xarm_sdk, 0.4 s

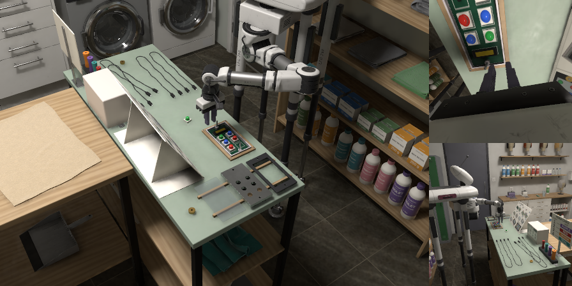R 584 19 74, 0 0 -100, 97 -24 0, 23. Base. Camera 1744 911 1287, -59 -44 -68, -61 79 2
arm.set_servo_cartesian([584.3, 18.6, 74.1, -179.9, 0.2, 75.9])
arm.set_gripper_position(174)
base.move(0.0, 0.0, 0.0)

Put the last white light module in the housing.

arm.set_servo_cartesian([580.0, -83.1, 72.0, -179.6, 0.1, 86.7])
base.move(0.0, 0.1, 0.0)
